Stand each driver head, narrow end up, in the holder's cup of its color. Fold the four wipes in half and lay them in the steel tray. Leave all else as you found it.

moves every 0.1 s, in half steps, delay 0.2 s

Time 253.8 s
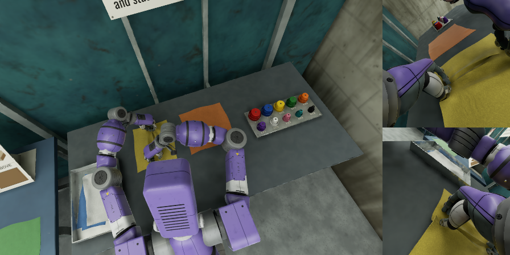C562 R438742337500600500404500471018t515530625i523563626m506564625r490540566e532709343 L427744380500600500404500471000t519455621i523441624m503453624r490457556e396708304

R500512502
L496510500
R498510500
R498508500
hold
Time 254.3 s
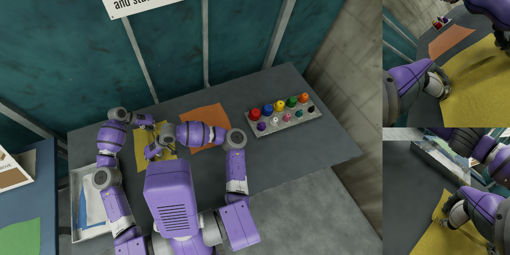C562 R438743337500600500404500471018t515530624i523563626m506564625r490540566e532709343 L427744380500600500404500471000t519455621i523441624m503453624r490457556e396708304

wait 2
R500508502t500506500i500494500m500495500
R502508502
R504508502t500506500i500493500m500495500
R502508502t500501499i500493499m500495499
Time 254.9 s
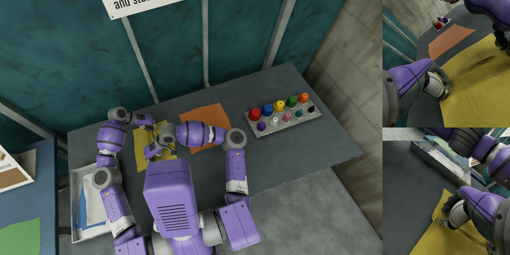C562 R438743337500600500404501471013t515531625i523559626m506560626r490540566e532709343 L427744380500600500404500471000t519455621i523441624m503453624r490457556e396708304

R502508502i500493500m500495500
R502508502i500494499m500495500
Ri500494499m500496500
R502508502i500494498m500495500
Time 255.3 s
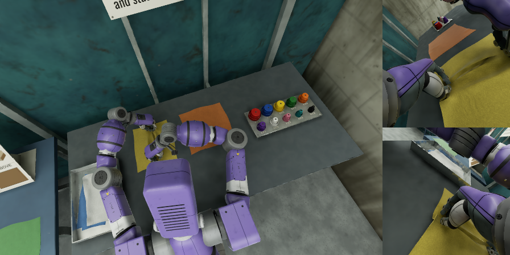C562 R439743337500600500404500471005t515533624i524552626m506554625r490540566e533709343 L427744380500600500404501471000t519455621i523441624m503453624r490457556e396708304

Rm500495500
Rm500495500
Rt500502500i499500500m500499499
Rt501511497i498496499m500496497r500500498
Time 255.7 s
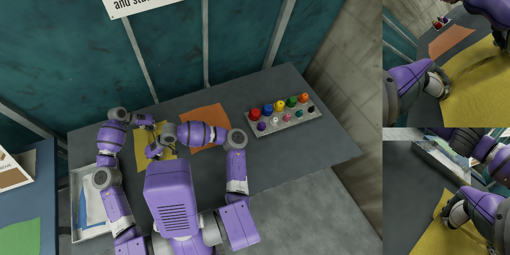C562 R439743337500600500404500471000t515534624i524547624m506549626r490540566e533710343 L427744380500600500404501471000t519455621i523441624m503453624r490457556e396708304

R500508502t502519494i497492497m499493495r500500497
Rt502521492i497491496m499492495
R498508500m499493496r500500497
Rr500500497
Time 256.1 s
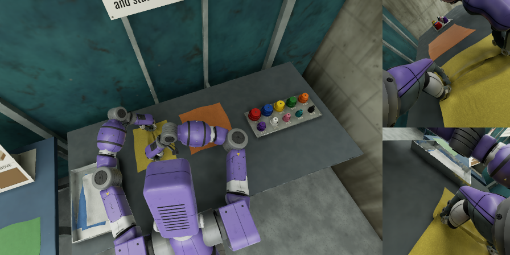C562 R440743338500600500404500471000t515538623i522545624m505545623r490540564e533710343 L427744380500600500404500471000t519455621i523441624m503453623r490457556e396708304

Rt503518493i498492496
Rr500500497
Ri498491496
R498506500r500501497 L496508500
R498504500 L496506500
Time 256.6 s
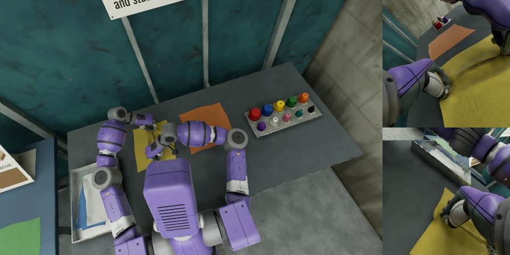C562 R440743337500600500404500471000t514539623i523545624m504544622r490540560e533710343 L427744380500600500404500471000t519455621i523441624m503453623r490457556e396708304

R498502500t503518493m500494497r500501498 L496504498
R498496498r500501498 L498498498
R498492498 L498494498
R500488498r500501499 L498488498
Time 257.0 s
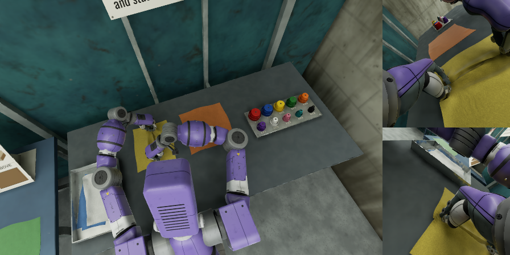C562 R439743337500600500404500471000t514540622i524545624m504544622r490541557e533710343 L427743379500600500404500471000t519455621i523441624m503453624r490457556e396707304

R502486500r500501499 L500484498
R502484498 L500482498
R500486500 L502486500
hold
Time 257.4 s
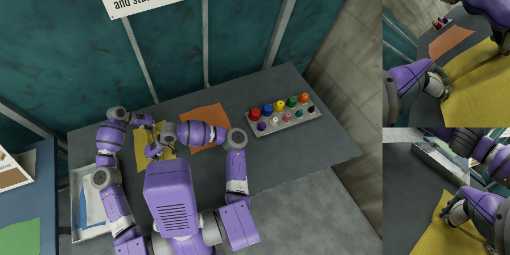C562 R439740337500600500404500471000t514541622i524545624m503544622r490543556e533708343 L426741379500600500404500471000t518455621i523441624m503454623r490457556e396706304

R500500500i497495497m502497497
hold
R500500500t502513495i498497498m501498498r500501499 L500500500
Rt501508497i498498498m500501499r500500501 L500498500
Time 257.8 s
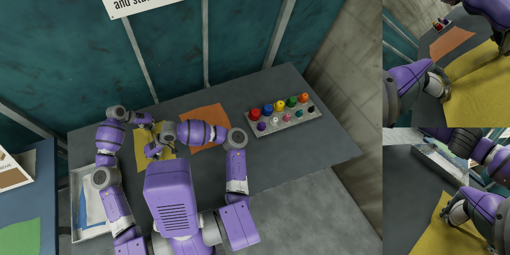C562 R439739337500600500404500471000t515542622i524546624m505545623r490543555e533708343 L426740379500600500404500471000t518455621i523441624m503454623r490457556e396706304

R500498502t500494500i501509501m500513502r500499505 L500496500
R500496502t499481502i502522503m501522503r500498507 L500494500
R498494502t499478502i501520501m501524502 L500492500
R498492502i500517500m500516501r500499506 L500488498
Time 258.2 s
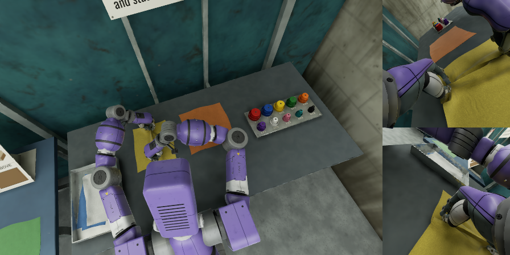C562 R439739337500600500404500471000t515541622i524552625m505552623r490542558e533708343 L426739379500600500404500471000t518455621i523441624m503454623r490457556e397705304

R498490502i499507499r500499505 L500486498
R498490504t500498500i499503499m500502500 L500486500
R498490504t501500501 L500484500
R500490504 L500484500
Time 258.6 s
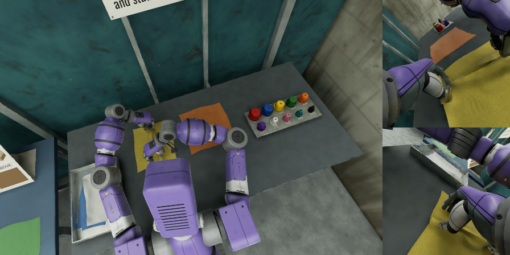C562 R439737338500600500404500471036t515521624i525572626m506572625r490541565e532707343 L426736379500600500404500471000t518455621i523441624m503454623r490457556e397704304

R500490502 L500484498
R498490504 L500486498
R498490504 L500486500
R498490504 L500484500
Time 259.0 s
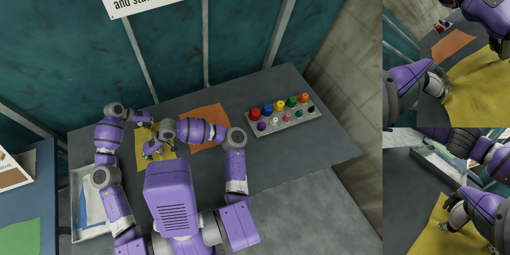C562 R439735338500600500404500470036t515521625i524572625m506573625r490540566e532706343 L426733379500600500404500471000t518455621i523441624m503454623r490457556e398702304

R498490504 L500484500
R498490504 L498484498
R498490504 L500484500
R500492502 L500486500
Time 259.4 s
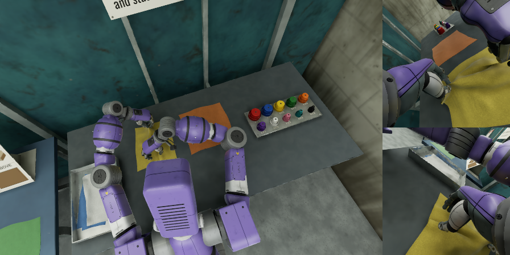C562 R439733339500600500404500471036t515521625i524572625m506573625r490540566e531705343 L426730379500600500404500471000t518455621i523441624m503454623r490457556e399700305

R500494502 L500490500
hold
L500498500
hold
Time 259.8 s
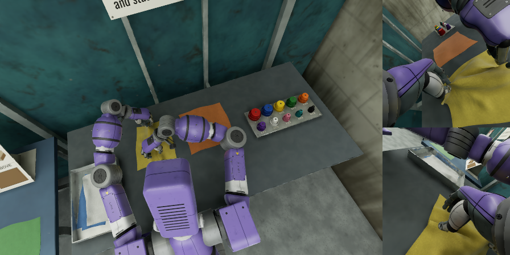C562 R439731340500600500404500471036t515521625i524572625m506573625r490540566e531704343 L426728378500600500404500471000t518455621i523441624m503454623r490457556e400699305

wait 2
R502504500t500496499i500504500m500503500 L500506500
R504508502t500491499i500510500m500509500 L500512500
R508514503t500485500i500514500m500514500 L500520500
R510518503t500487500i500512500m500513500 L500524500
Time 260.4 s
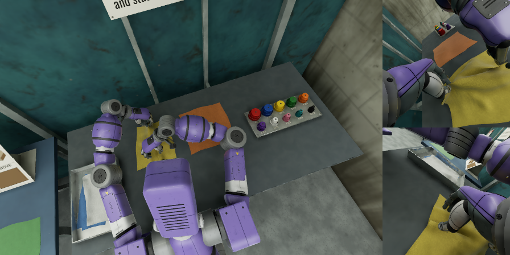C562 R439732340500600500404500471042t515518624i524576625m506576625r490540566e531705343 L426728378500600500404500471000t518455621i523441624m503454623r490457556e399700305

R512520503 L500528500
R512520503 L500526500
R512520503 L500526500
R512520505 L500526500
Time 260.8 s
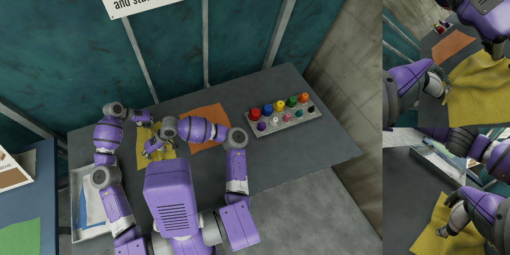C562 R441736340500600500404500471067t515506624i524588625m506588625r490540566e534707343 L426734378500600500404500471000t518455621i523441624m503454623r490457556e397703304

R508516503 L500522500
R506512502 L500516500
L500508500
hold
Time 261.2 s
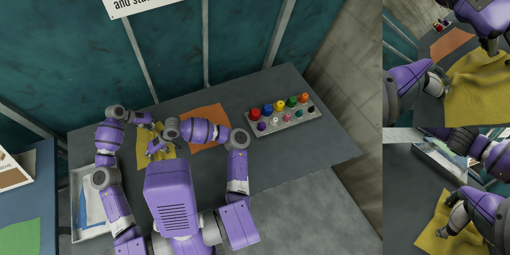C562 R443739341500600500404500471068t515505624i524588625m506588625r490540566e536710343 L426738378500600500404500471000t518455621i523441624m503454623r490457556e396706304

L500500500
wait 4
R500506500
R500514500
R500518500
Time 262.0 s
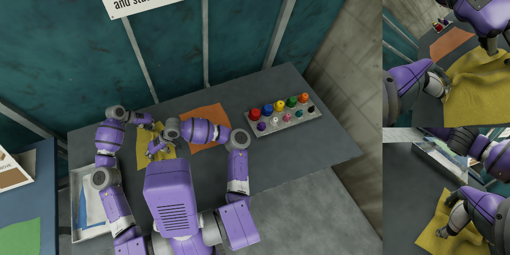C562 R443740341500600500404500471068t515505624i524588625m506588625r490540566e536710343 L426739378500600500404500471000t518455621i523441624m503454623r490457556e396706304

R500514500
R500508500
R500506500
R500506500
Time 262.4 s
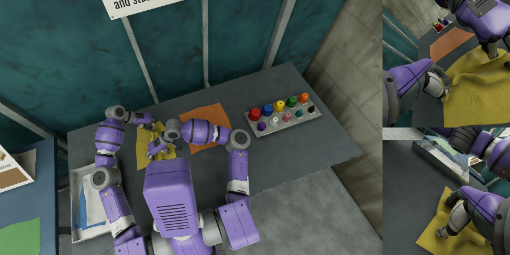C562 R443743341500600500404500471068t515505624i524588625m506588625r490540566e536712343 L426739378500600500404500471000t518455621i523441624m503454623r490457556e396706304

R500506500
R500508500
R500508500500500500500
Ri499501500
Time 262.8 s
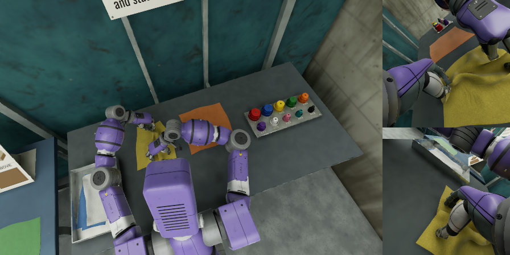C562 R443743341500600500404500471068t515505624i524588625m506588625r490540566e537712343 L426739378500600500404500471000t518455621i523441624m503454623r490457556e396706304

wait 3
R500506500m500500501
Rt500501501i500501501
hold
Rm501500501
hold
R502508502t499493500i501508499m501508501
R504508502t499485499i501515499m500516500
R506508502t499477496i500520497m500524499
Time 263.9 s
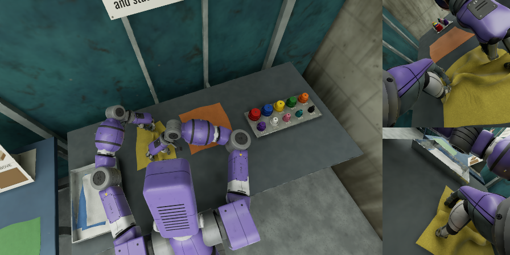C562 R443743341499600500404500471068t515505625i523589626m506588626r490540566e537712343 L426739378500600500404500471000t518455621i523441624m503454623r490457556e396706304

R506508502t500477494i500511498m500526498
R504508500i499503499m500524497
R502508500t500499500m500518497
R504504500t500505502i500499500m500510497
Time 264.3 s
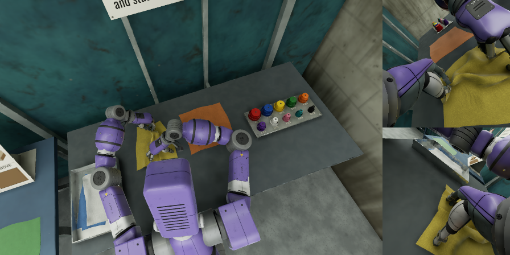C562 R445743342499600500404499471096t515483621i524607624m507606626r490540566e538713343 L427739378500600500404500471000t519455621i523441624m503454623r490457556e396706304

R506502502t500507502m500505498
R504502502t500504501m500501499
R504502502t501503501m499497501
R506502502m499492502
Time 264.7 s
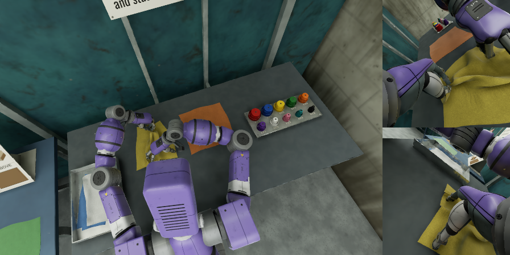C562 R445744342499600500404499471096t515486622i523605624m507619623r490540566e539713343 L426739378500600500404500471000t519455621i523441624m503454623r490457556e396706304

R508502501t501502501m500490502
R508504501m500491502
R506504504
R506504504i501502499m500494501
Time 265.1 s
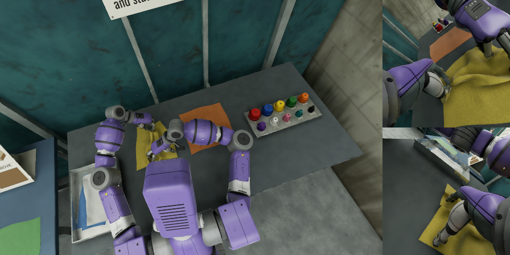C562 R446743342499600500404500471096t515489623i523604625m506611624r490540566e540713342 L426739378500600500404500471000t519455621i523441624m503454623r490457556e396706304

Ri501503499m500494501
Rm500494501
Rt500499499m500494501
Ri500503498
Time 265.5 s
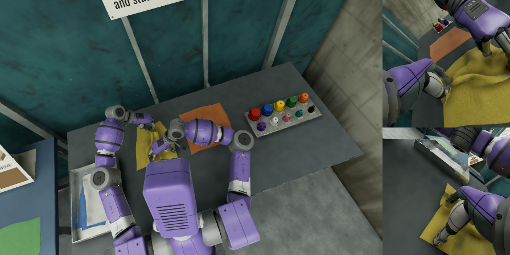C562 R447743342499600500404499471096t515489623i524604625m506609625r490540566e540713342 L426739378500600500404500471000t519455621i523441624m503454623r490457556e396706304

Rm500493501
Rt501500500
Rt501501500i500504498m500492501
Rt501500500m500493502
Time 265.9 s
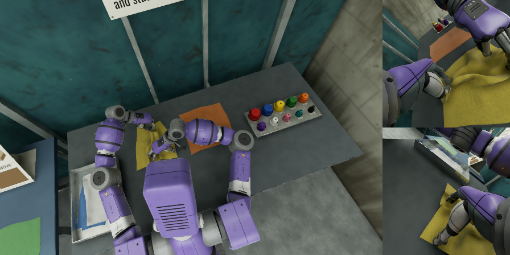C562 R447743342499600500404499470096t515489623i524604625m506607625r490540566e540713342 L426739378500600500404500471000t519455621i523441624m503454623r490457556e396706304

Rm500493502
Rt500501500
Rt500500501i500503499
Rt499499501i500502500m500493502
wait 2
Rt500499500
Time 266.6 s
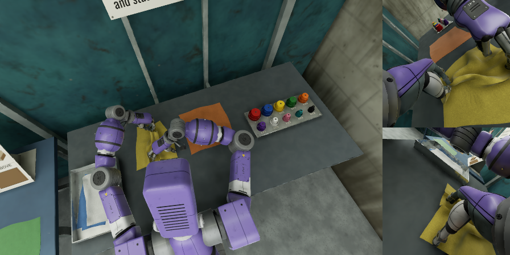C562 R447743342499600500404499470096t515488623i524606624m506607626r490540566e540713342 L426739378500600500404500471000t519455621i523441624m503454623r490457556e396706304

R500500500500500500500t500505501i500492501m500493500
R502498500500500498500t500511501i500486501m500489499
R502496502t500511501i500485501m500489499
R500488502t500514500i500487500m500489499
R500482500500500498500t500512500i500487500m500488500
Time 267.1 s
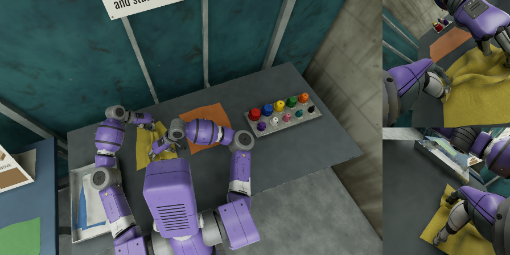C562 R447743342499600500404499471087t515495624i524595625m506598625r490540566e541713342 L426739378500600500404500471000t519455621i523441624m503454623r490457556e396706304

R504480500t500513500i500487500m500488500
R510484501t500512500i500495500m500488500
R514490503t500505500i500495500m500495500
R518496505t500504500i500498500m500495500
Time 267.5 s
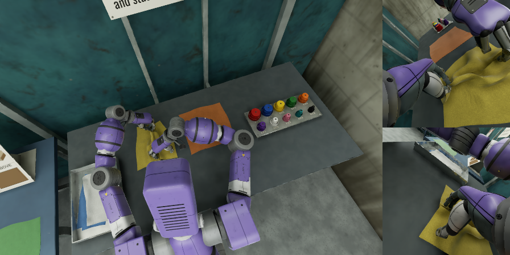C562 R448740343500600500404500471057t515510624i524580625m506584625r490540566e540711342 L426739378500600500404500471000t519455621i523441624m503454623r490457556e396706304

R520498505t500499500i500499500m500500501
R520500505t500509499i500496499m500495499r500500499
R518504505t500502500i500499500m500498500r500499500
R516508505t500506500i500497500m500496500r500500499
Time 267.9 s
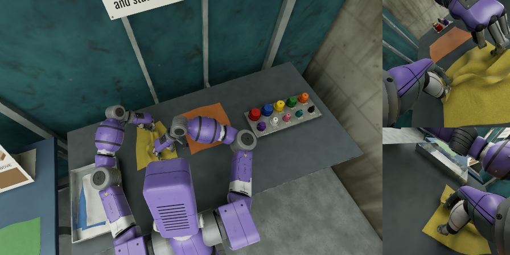C562 R452739343500600500404500470049t515514624i524578625m506579625r490540566e544711342 L426739378500600500404500471000t519455621i523441624m503454623r490457556e396706304

R514514505t500498501i500501501m500500501r500500501
R512514503
R508512501
R506508502t500499500
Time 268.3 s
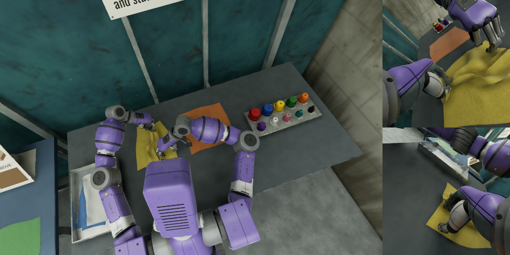C562 R455741344500600500404500470042t515518625i524576625m506576625r490540566e547713341 L426739378500600500404500471000t519455621i523441624m503454623r490457556e396706304

R502506502
hold
hold
hold
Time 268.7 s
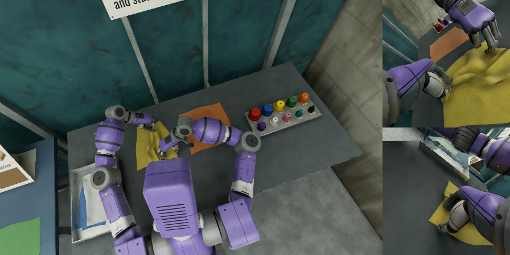C562 R456742345500600500404500470044t515517625i524576626m506577626r490540566e547714341 L426739378500600500404500471000t519455621i523441624m503454623r490457556e396706304

R500502500
hold
R500504500
R500504500
R500506500
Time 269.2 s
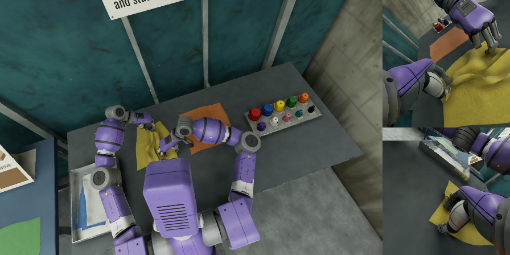C562 R456743345500600500404500471044t515517625i524576626m506577626r490540566e547714341 L426739378500600500404500471000t519455621i523441624m503454623r490457556e396706304

R500506500
hold
R502506500i500501500
hold
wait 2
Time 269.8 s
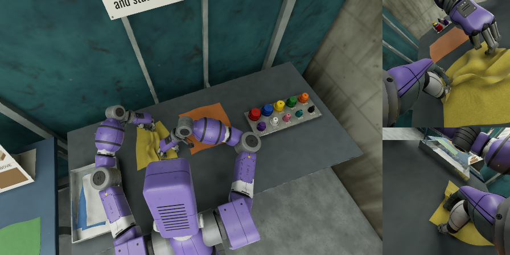C562 R456743345499600500404499471044t515517625i523576625m506577625r490540566e548714341 L426739378500600500404500471000t519455621i523441624m503454623r490457556e396706304

R502504500m501501500
R506504502
R512504503
R514504505
R516504505
R516506505i500497499m500499500
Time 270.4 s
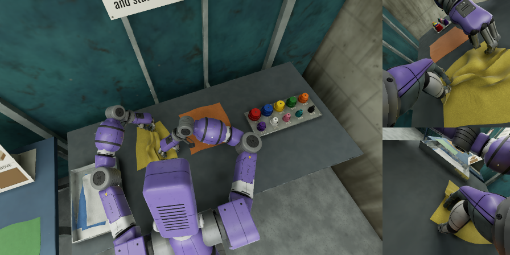C562 R457743345499600500404499471047t515517625i524580626m507578625r490540566e549715340 L426739378500600500404500471000t519455621i523441624m503454623r490457556e396706304

R516504505i500496499m499498500
R516504505i500495499
R516504505
R516504505i500499501m500495500
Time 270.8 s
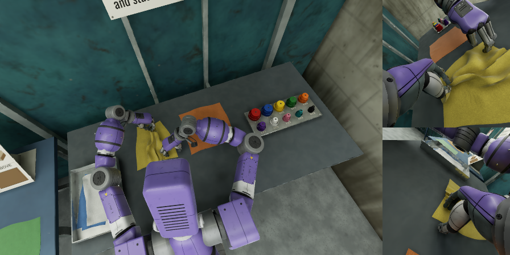C562 R460743346499600500404499471046t515517625i524577625m506580626r490540566e551715339 L426739378500600500404500471000t519455621i523441624m503454623r490457556e396706304

R514504505i500501501
R514506505m500494499
R514506505
Rm499494499
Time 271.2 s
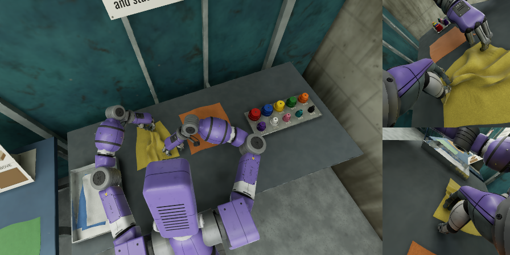C562 R463743347499600500404499470046t515517625i524578626m507579626r490540566e553715339 L426739378500600500404500471000t519455621i523441624m503454623r490457556e396706304

R506504502i500496500m500499500
Ri500494499m500502500
hold
Ri499493499
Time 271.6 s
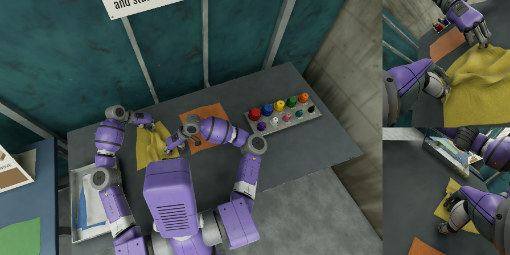C562 R464743347499600500404499471045t515517625i524580626m506575625r490540566e554715338 L426739378500600500404500471000t519455621i523441624m503454623r490457556e396706304

hold
hold
R500496500
R500490500502500498500t500499500
